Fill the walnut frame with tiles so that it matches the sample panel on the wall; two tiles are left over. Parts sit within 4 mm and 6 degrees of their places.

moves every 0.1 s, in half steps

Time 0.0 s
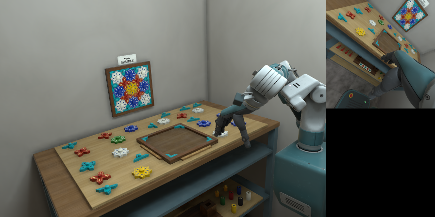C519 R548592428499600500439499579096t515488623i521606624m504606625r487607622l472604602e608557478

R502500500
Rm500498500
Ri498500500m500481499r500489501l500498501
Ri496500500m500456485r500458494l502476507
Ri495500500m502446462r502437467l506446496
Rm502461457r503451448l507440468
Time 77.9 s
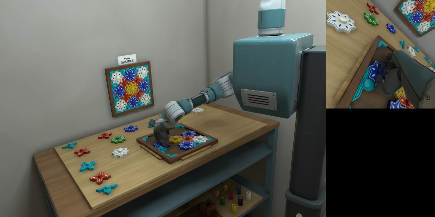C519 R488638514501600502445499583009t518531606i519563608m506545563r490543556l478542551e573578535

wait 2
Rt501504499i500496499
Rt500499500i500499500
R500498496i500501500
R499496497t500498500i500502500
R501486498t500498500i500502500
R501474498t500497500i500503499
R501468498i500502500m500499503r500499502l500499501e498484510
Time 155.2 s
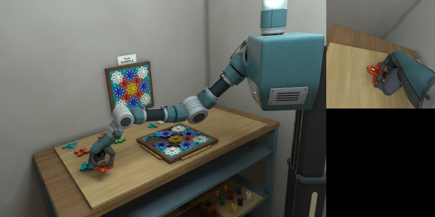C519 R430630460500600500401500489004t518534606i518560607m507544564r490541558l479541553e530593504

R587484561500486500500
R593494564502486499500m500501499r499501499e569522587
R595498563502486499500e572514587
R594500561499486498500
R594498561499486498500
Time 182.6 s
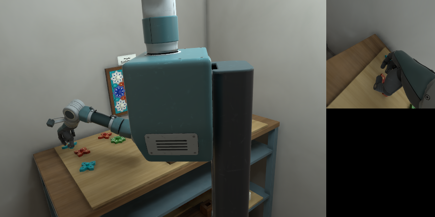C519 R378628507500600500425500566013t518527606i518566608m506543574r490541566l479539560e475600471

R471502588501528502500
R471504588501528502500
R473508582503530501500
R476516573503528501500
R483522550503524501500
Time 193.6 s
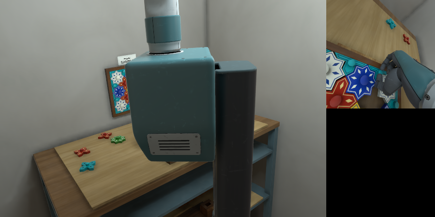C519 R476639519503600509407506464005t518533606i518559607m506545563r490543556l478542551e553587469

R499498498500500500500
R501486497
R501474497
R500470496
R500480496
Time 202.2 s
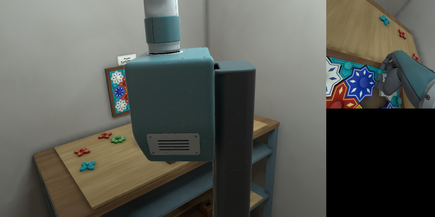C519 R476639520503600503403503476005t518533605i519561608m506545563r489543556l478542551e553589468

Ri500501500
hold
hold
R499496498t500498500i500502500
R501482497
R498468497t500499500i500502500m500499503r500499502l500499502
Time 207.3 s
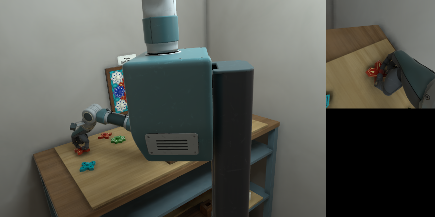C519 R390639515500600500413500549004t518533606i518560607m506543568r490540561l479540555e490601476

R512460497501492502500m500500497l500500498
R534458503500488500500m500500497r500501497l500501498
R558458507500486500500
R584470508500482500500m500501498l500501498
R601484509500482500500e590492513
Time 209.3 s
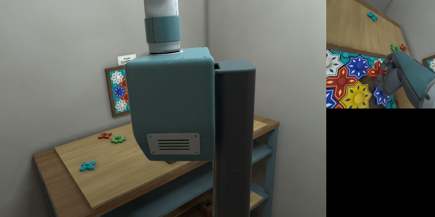C519 R489630529499600500401499489004t518533606i518560607m506545563r490543555l478542551e557585467

R530520503499488498500
R512512500499492498500
R502504499
hold
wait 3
R496498498
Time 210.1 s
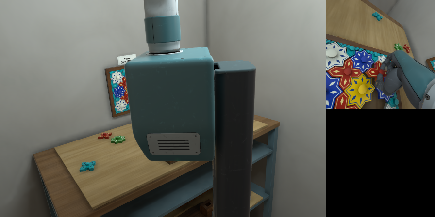C519 R492633529500600500401499485004t518533606i518560607m506545563r490543555l478542551e557585467

R495498499
hold
hold
hold
R500506496501498502500
R500512496500498504500
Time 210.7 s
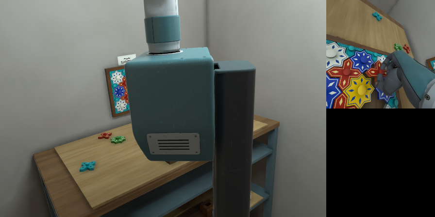C519 R491633529499600500401499484004t518533606i518560607m506545563r490543555l478542551e557585467

R500514496
R499512498499500503500
R499512498
R499514498
R499514498
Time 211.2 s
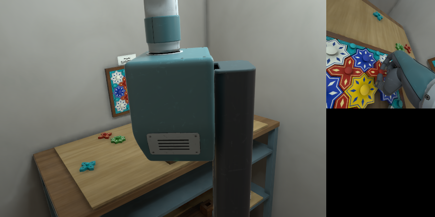C519 R491637529497600499401497484004t518533606i518560607m506545563r490543555l478542551e556587466

R499512498
R499512498
R499510498
R499506498
hold
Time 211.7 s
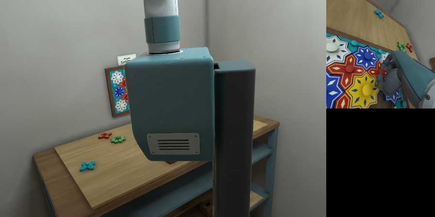C519 R491640529497600499401497484004t518533606i518560607m506545563r490543555l478542551e555588466

hold
Rt500504499i501494497
Rt500501500i500498499
Rt500499500i500501500
Rt500499500
Rt500499500i500501500
Rt500499500
R498496497t500497500i500502500
R498482497i500503500
R496468498t500499500m500500502r500499501l500499501
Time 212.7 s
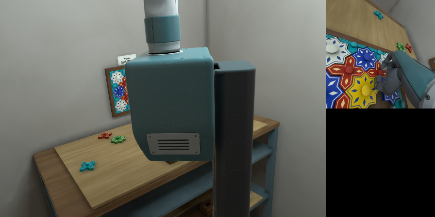C519 R491639529497600499401497484010t518530606i518563608m506545563r490543555l478542551e556587466

R488464503500504500500m500499506r500499502
R475466506500508500500t500498500i500502500m500500506r500498506l501498505
R454472514499514498500i499501500m500500506r500499504l501499503
R433480520499518498500m500500505r500499506l501499505
R417490525500520500500m500499504r500499505l500499504
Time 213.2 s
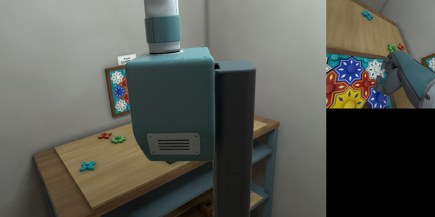C519 R480631533497600499400497495012t518528606i517566608m506544572r490541563l479540556e553586471

R408494530502522499500l500499504
R406496531502522499500
R405498529500522500500m500500501r500500501l501500501
R405500529500522500500
R406498531502522499500
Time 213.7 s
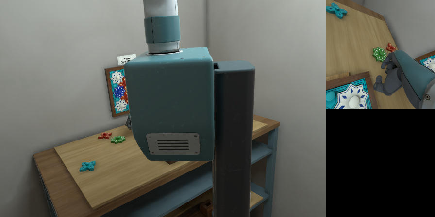C519 R455630542498600499401498515012t518528606i517566608m506543574r490540566l479539559e538587482

R408498530502522499500
R408500530500522500500
R406500531500522500500
R406498531502522499500
R408498530503522501500
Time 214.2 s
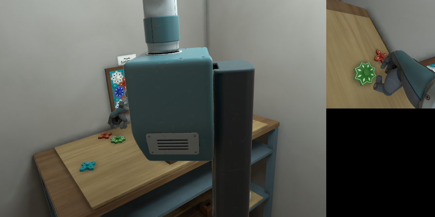C519 R432630550500600499406500533012t518528606i517566608m506543574r490540566l479539559e518585492

R410502529503524501500
R416508527500524500500
R424514525500522500500
R447522516503518501500
R467526508503514501500
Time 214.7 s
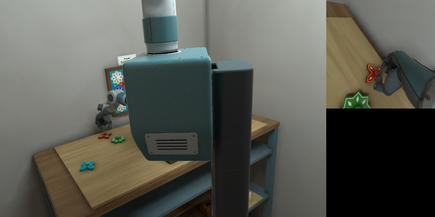C519 R409634558500600500414500552012t518528606i517566608m506543574r490540566l479539559e496583494

R488518500500508500500
R498506497500504500500
R501500495
hold
hold
hold
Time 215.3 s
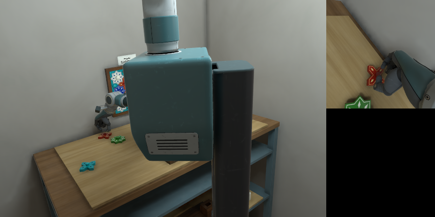C519 R408636558500600500416500554012t518528606i517566608m506543574r490540566l479539559e493584493

R505498497
R507498496
hold
hold
hold
R503514501
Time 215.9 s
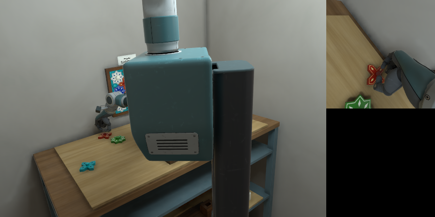C519 R409636558500600500416500554012t518528606i517566608m506543574r490540566l479539559e494584493

R504528502501500502500t500502500i501497500
R504528500i500498499
R503516498t500504499i501496498m500500498r500500498l500500499
R502506496t499500500i500499500m500501500r501500500l500500501
Rt499501500i500498500m500501500r500500499l500500499
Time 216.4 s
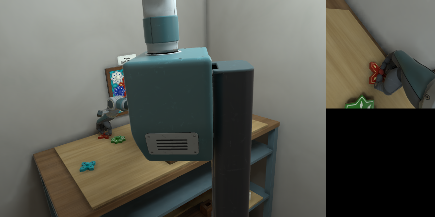C519 R409642559500600500416500554008t518530605i518562607m506543573r490540565l479539559e493586492

Rt500500501i500501501m500500501r500500501l500500501
Rt500504501i500496501
Rt500504501
Rt500504500i500495500
Rt500501499i500499499l500500499
Rt501503497i501496497m500500498r500500498l500500498
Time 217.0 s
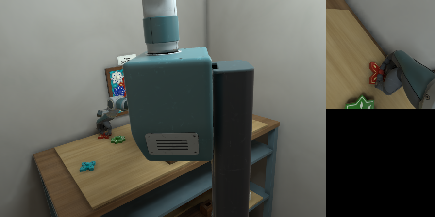C519 R409642558499600500416499554005t517533607i518560608m507543574r490540566l478539560e493586492

Rt501506496i501494496m500500497r500500497l501500497
R501492497m500500497r500500497l501501497
R502478496t500507497i501493497m500500497r500500497
R505464497502504499500m500500497r500500497l501501498
R507458496502510499500m500500497r500500497l500500498
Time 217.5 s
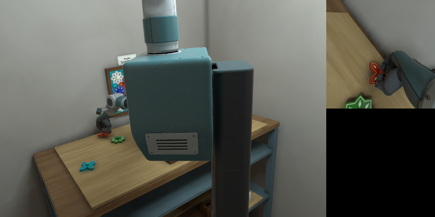C519 R409637558500600501417500556004t517533606i518560608m507543569r490540561l479540555e494585493

R519458493500518500500m500500497r500500497l500500498
R539456491500530500500
R562460486500536500500m500500497r500501497l500501498e556514492
R582472481500538500500
R594486478500538500500
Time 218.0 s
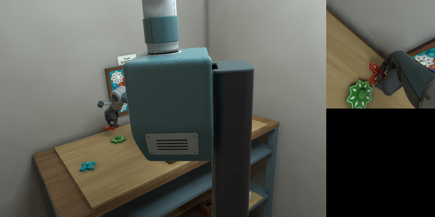C519 R424628556499600501437499578004t517533606i518560608m507543565r490541557l478541552e508588492

R598494480500540500500m500501498r499501499l500501498
R598498480499540498500
R597500479499538498500
R597500479499538498500r500502499
R598500480499540498500
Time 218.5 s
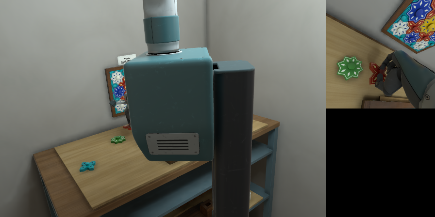C519 R450628551499600500469499595004t517533606i518560608m507544563r490543556l478542551e525594481

R598500480499540498500
R598502480499538498500
R597502479500538500500e542514458
R597502479500538500500e540510457
R598500480499540498500e532510457
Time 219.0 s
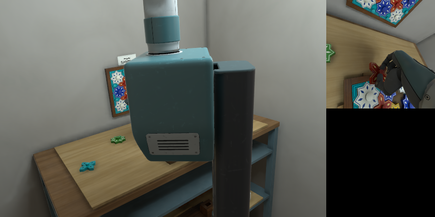C519 R474628546499600501501499600004t517533606i518560608m507544563r490543556l478542550e537599469

R597500479499540498500e528510457
R595502480499538498500e526510458
R595504480499538498500e525508459
R589504481499538498500e518508464
R578508483499540498500e510510470
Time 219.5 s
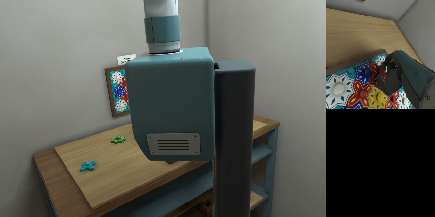C519 R502628541500600500540500592004t517533606i518560608m507544563r490543556l478542550e544602457

R560514487499536498500
R537520492500532500500
R516516495500522500500
R504508495499510498500t501506498m500501500
R501500497
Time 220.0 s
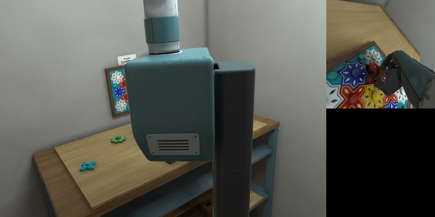C519 R509632540500600500558500582004t517533606i518560608m507545563r490543556l478542550e543604453

hold
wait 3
R497500499
hold
hold
hold
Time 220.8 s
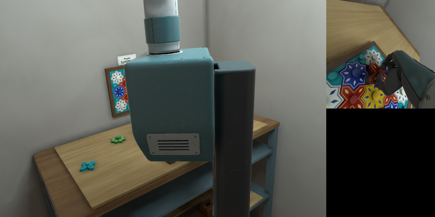C519 R509632540500600500558500582005t517533606i518560608m507545563r490543556l478542550e542604454

R496506500503502498500
R496514500505502497500
R497518499505502497500
R499514498
R499512498
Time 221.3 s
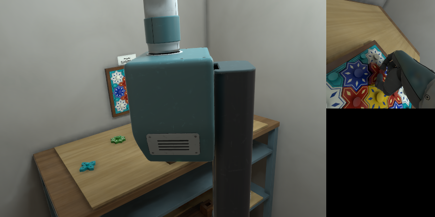C519 R508636540502600503559497581005t517533606i518560608m507545563r490543556l478542550e542605452

R499512498
R499514498
R499512498500498500500
R499512498
R501510497
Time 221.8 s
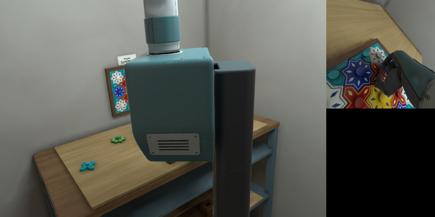C519 R508640540502600503558497581005t517533606i518560608m507545563r490543556l478542550e541606451

hold
R499500498
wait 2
Rt501504498i501495497
Rt500501499i500498499
Rt500499500i500501500
Rt500498500i500501500
Ri500501500
hold
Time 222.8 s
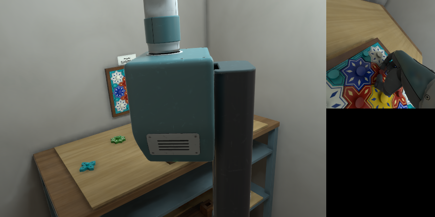C519 R508640540502600503558497581008t518531606i518562608m507545563r490543556l478542550e541606451

Ri500501500
hold
R499498498t500498500i500502500
R498484497
R501468497i500502500m500499504r500498504l500499503e507490515
R509462504m500498507r500499503
R522464513t499498500i499503499m500498507r500498507l501498506
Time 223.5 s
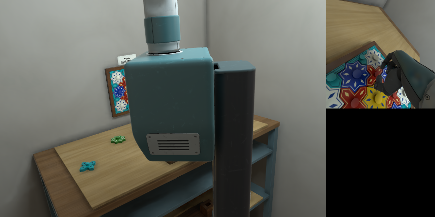C519 R509635541502600503558497581010t518529606i518564608m507544567r490542558l478541553e543604453

R541462525498500501500t499492502i499508500m500500506r500499504l501499503
R557456536t499490501i499509500m500500504r500500504
R570452546498500501500i499507500r500500502l500500502
R579452553t500497499m500500502r500500502
R583452555r500500502e529462536
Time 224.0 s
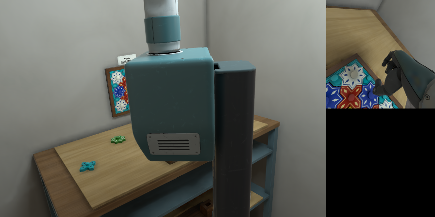C519 R528622553501600501559499581025t517519607i516574608m507543574r490541564l478540558e548598459

R582450554500500500500l500500502e527458537
R580452552r500499501e521460539
R574456549500500500500r500499501e516462537
R559462539500500500500e511466533
R544470530501500502500
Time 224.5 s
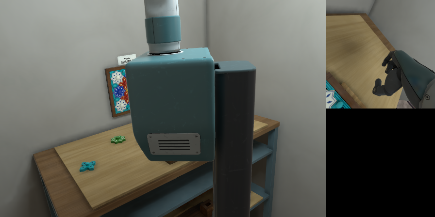C519 R548611567500600500558500581025t517519606i516575608m507543574r490540566l478540559e554588468

R523484514
hold
hold
hold
hold
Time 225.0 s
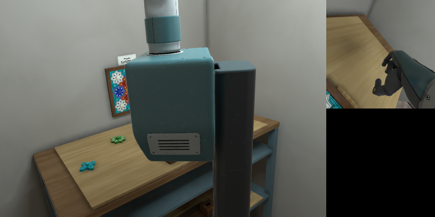C519 R550610568500600500559500581025t517519606i516575608m507543574r490540566l478540559e554586469

hold
hold
hold
hold
hold
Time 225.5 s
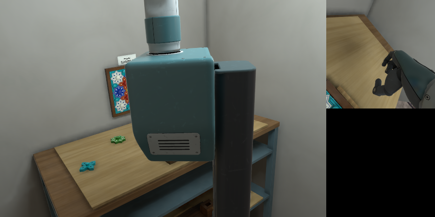C519 R550610568500600500559500581025t517519606i516575608m507543574r490540566l478540559e554586469

done
